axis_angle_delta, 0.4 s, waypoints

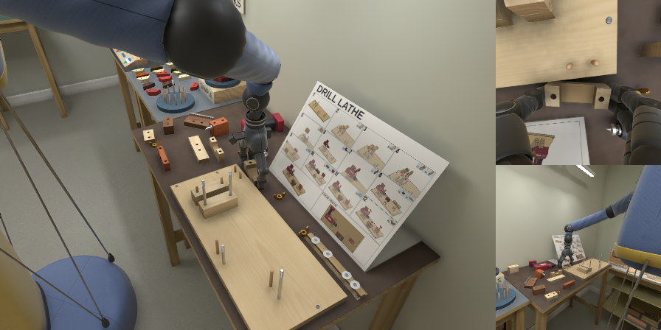R 726 -372 25, 0 0 -100, 24 97 0, 102, tips 0 -64 177, 15 60 178, -15 60 178. Base. Camera 244 -1098 749, 41 66 -63, 85 -53 0

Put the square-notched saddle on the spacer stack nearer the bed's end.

position: 0.0 -0.1 0.8; gripper: 8.5; thumb: 0.0 2.7 -0.2; index: 0.0 -2.2 -0.1; middle: 0.0 -2.2 -0.1
base: 0.0 0.0 0.0
